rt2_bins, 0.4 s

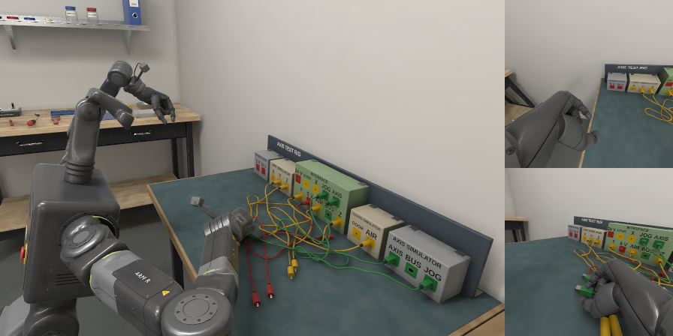R 455 -127 20, 9 62 -78, 91 26 31, 9, tips 15 30 124, 15 64 126, 7 44 75, -10 40 66, -21 39 59. L 436 311 270, 22 -43 -88, -89 -45 0, 14, tips 15 -26 125, 15 -67 125, 6 -43 74, -10 -40 66, -21 -39 60. Base. Camera 53 -858 531, 51 78 -35, 84 -54 2

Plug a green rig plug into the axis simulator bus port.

0 135 129 128 126 140 135 236 128 128 128 128 128 128 128 128 128 128 128 128 128 128 128 128 128 128 128 128 128 218 128 128 128 128 128 128 128 128 128 128 128 128 128 128 128 128 128 128
